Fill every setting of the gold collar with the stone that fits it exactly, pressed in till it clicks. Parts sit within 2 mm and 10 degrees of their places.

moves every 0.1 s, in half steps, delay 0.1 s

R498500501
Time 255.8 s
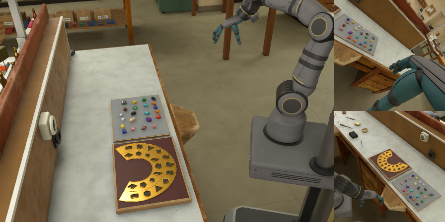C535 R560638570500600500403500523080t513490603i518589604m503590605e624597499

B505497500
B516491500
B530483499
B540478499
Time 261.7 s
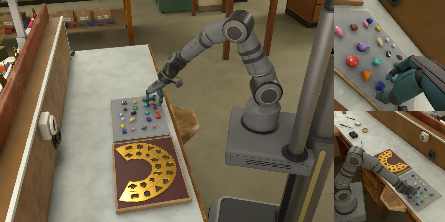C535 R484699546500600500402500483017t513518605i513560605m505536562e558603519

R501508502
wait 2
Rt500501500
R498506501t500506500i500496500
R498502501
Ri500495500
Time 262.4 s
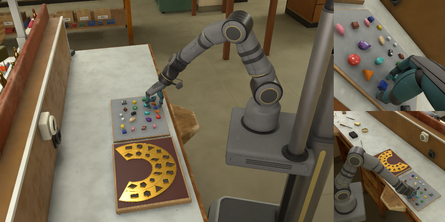C535 R484699546500600500402500483016t513519605i512560605m505536562e558603519

Rt500507499i500495500
Rt500507499i500495500
Ri500495500
Rt500505500i501495500
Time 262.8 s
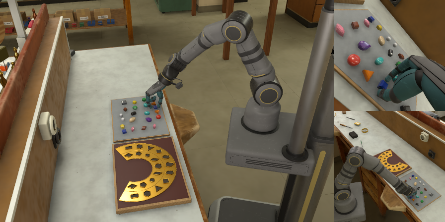C535 R483699546500600500402500483007t513525604i513554605m505536562e558603519

Ri501494500
Rt500500499i501497499
Rt500504499i501493498m500500499
Rt500505498i501492497m500500497
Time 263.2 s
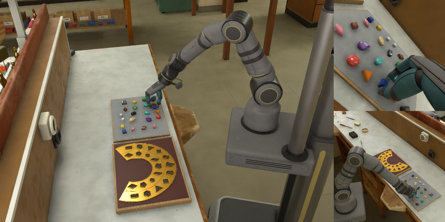C535 R483699546500600500402500483005t513526604i513553606m505536562e558603519

Rt501506498
Rm500500497
Rm500500497
hold
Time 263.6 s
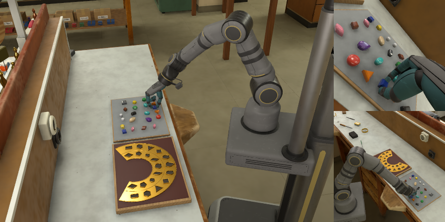C535 R483699546500600500402500483005t513527604i513552605m505537559e558603519

R501498502i501494499m500500497
R501482502
R502464499
R501456488
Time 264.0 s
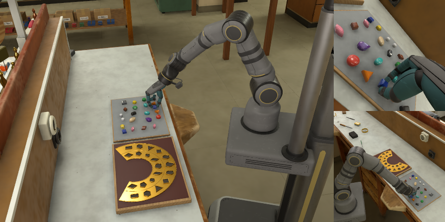C535 R484697546500600500402500483005t513527604i513552606m505537556e560602519

R503460472
R502466448
R506470429
R507480406
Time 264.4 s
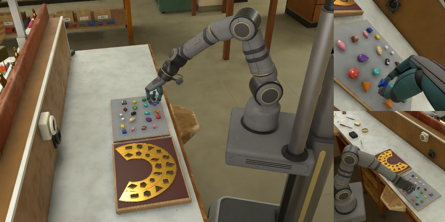C535 R484690539500600500402500483005t513527604i513552606m505537556e567599516

R509490392
R501498383
R493500382
R488500380
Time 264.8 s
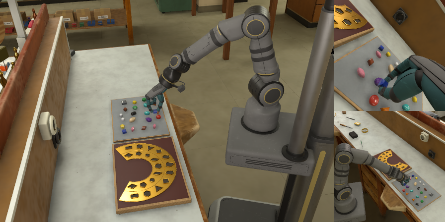C535 R485689519500600500401500483004t513527604i513552606m505537556e573597513

R492500378
R500498377
R508498375
R517502375
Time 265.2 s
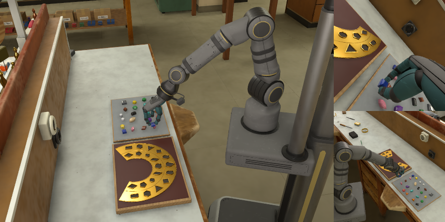C535 R484689497500600501402500482004t513527604i513552606m505537556e573597508

R524504381e515504451
R528508394
R528510410
R520512433
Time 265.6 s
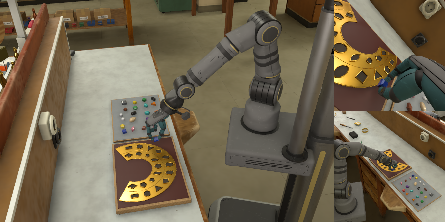C535 R489690478500600500402500483004t513527604i513552606m505537556e576598500

R512512455
R504508476
hold
hold
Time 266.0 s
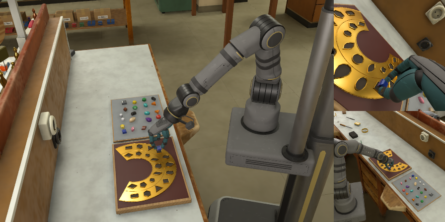C535 R490692472500600500402500483004t513527604i513552606m505537556e576599496

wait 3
R500498504
R498498505
hold
hold
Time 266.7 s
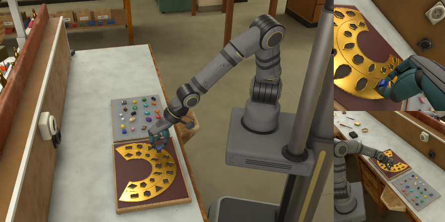C535 R490692472500600500402500483004t513527604i513552606m505537556e576599496

hold
R499504503500502504500
R500510504499504512500
R500514504
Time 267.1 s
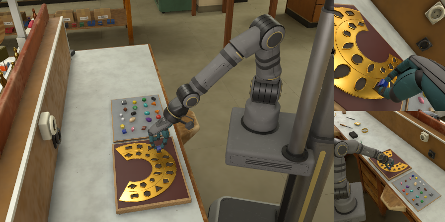C535 R490692472499600500401499483004t513527604i513552606m505537556e576599496

R500514504
R499514503
R499512503
hold
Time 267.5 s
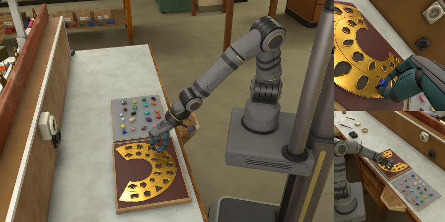C535 R490695473495600500401495484005t513527604i513552606m505537556e576599494

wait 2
Rt501504499i501495498
R499498503t500501500i500498500
Rt500499500i500501500
R498496501t500499500i500501500
R498496501t500498500i500502500
R498492501t500498500i500503500
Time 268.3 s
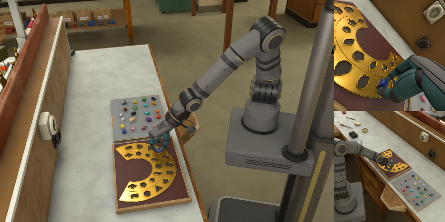C535 R490695473495600500401495484007t513525604i513553606m505537556e576599494

R498482501500500491500t500496500i500504500
R501472502503500483500i500504500
R512476507502500477500t500498500m500499503
R527486510502500477500m500500504
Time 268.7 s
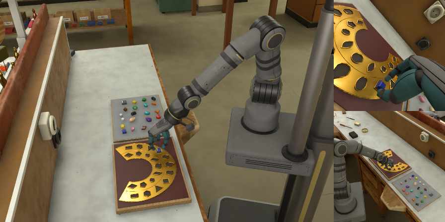C535 R490692473501600501401501484013t513522604i513557606m505537556e576599496

R524494509501500484500m500500505
R513498505502500490500t500499500m500500502
Rm500500502
Rm500500502
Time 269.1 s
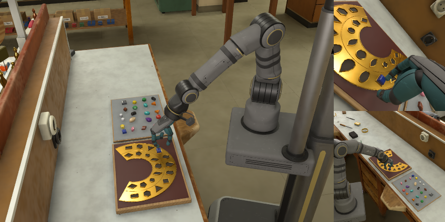C535 R494691474510599502402510484013t513521604i513558606m505536560e577598498

hold
R501500502m500501501
R501504502
R503510501
R501514502
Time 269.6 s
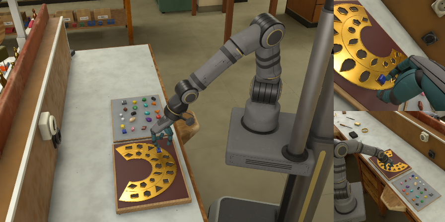C535 R494691474511599502402511485014t513521604i513558606m505537562e577598498

R501516502
R501520502
R503522501i499501500
R504522503i499502500
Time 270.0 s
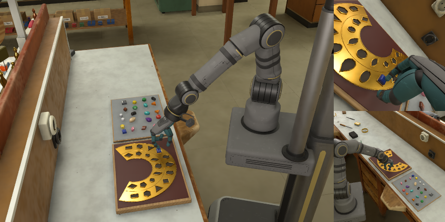C535 R493692473509600501402509485013t513521604i513556605m505537562e576598497

R504524503i499504501
hold
Ri499506502
R508522503i499507502
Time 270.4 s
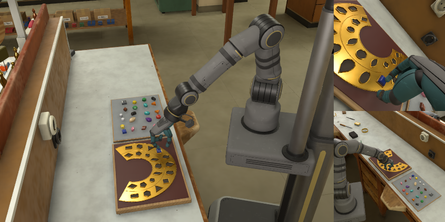C535 R493693473508600501402508485012t513521604i513554604m505537562e576599497

Ri499508502
Ri499509502
R508520503i499510503
R506510504i499510503
R506496504503500496500i499511503
R506478504501500506500i499511502
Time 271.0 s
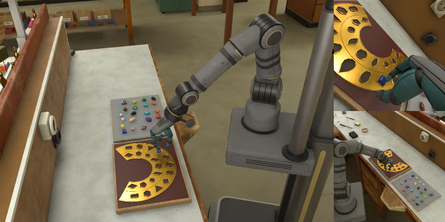C535 R494692473509600501402509484013t513521604i513557605m505537562e576598497

R504464505498500519500
R503466501i500501500
R503482501498500510500i501494499
hold
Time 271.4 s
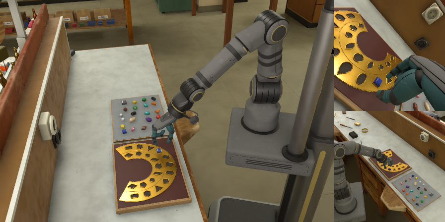C535 R494687473500600500401500484017t513520604i513563606m505537562e581597502

Ri500495499
hold
hold
Rt500497501i500504501m500500504
Rt500488502i501514502m499502517
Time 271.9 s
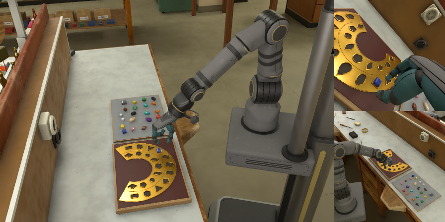C535 R494687474500600500401500485016t513520604i513559606m505537563e581597502

Rt500477501i504522501m498519536
Rt500474499i504524498m498542538
Rt500481497i505517497m501544524
Ri504509498m502535507
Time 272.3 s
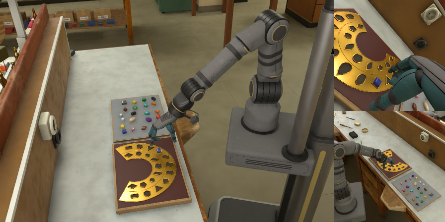C535 R494687474500600500401500485073t513493604i517586605m504572606e581597502

Rt500496499m502518500
hold
hold
R499500516t500502501i501495501m500498500
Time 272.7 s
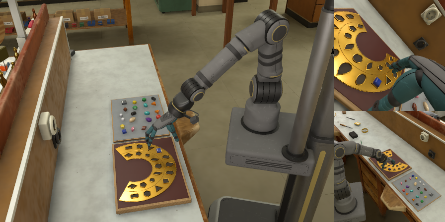C535 R494687474500600500401500485080t513490603i520589604m505589606e581597502

R495502531t500508501i500489501m500492499
R485504558t500512501i500486501m500489500
R476506577t500511501i500488500m500489500
R470506602500498500500t500509500i500489500m500488500
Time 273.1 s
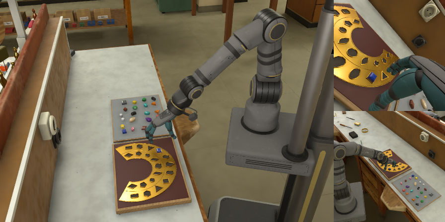C535 R492688481500600500401500485064t513500606i520574606m505579605e580596505

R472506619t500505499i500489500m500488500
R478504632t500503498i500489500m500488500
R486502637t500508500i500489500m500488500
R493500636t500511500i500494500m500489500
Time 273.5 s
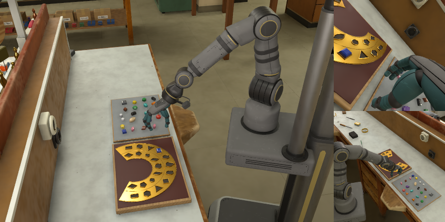C535 R488689503500600500401500484042t513507605i520561606m505564606e577596511

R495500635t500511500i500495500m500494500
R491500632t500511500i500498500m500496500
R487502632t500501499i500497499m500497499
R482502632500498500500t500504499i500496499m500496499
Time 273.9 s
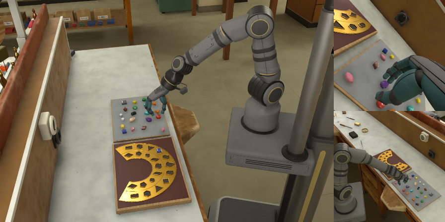C535 R487689526500600500401500484025t513519605i520556605m505556605e573597513

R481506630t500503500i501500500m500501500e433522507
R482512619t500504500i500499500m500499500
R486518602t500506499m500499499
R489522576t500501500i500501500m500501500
